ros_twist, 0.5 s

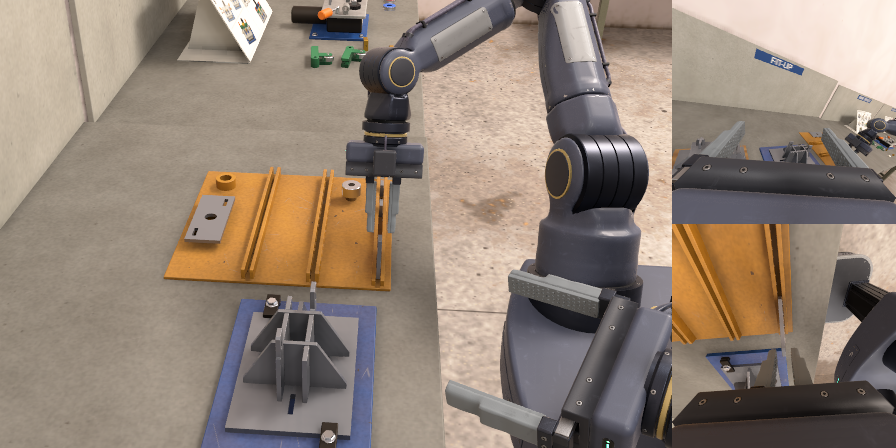R 354 -208 96, 0 37 -93, -100 -1 0, 19. L 261 309 323, 88 -47 -7, -44 -86 26, 110. Base. Camera 356 801 736, 5 -84 -54, -100 -7 2

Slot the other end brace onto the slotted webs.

right_twist: {linear: {x: -0.001, y: -0.038, z: -0.026}, angular: {x: -0.04, y: 0.01, z: -0.01}}
right_gripper: {position: 0.019}
left_twist: {linear: {x: 0.001, y: -0.001, z: 0.000}, angular: {x: 0.00, y: 0.00, z: 0.00}}
left_gripper: {position: 0.110}
cmd_vel: {linear: {x: 0.000, y: 0.000}, angular: {z: 0.000}}
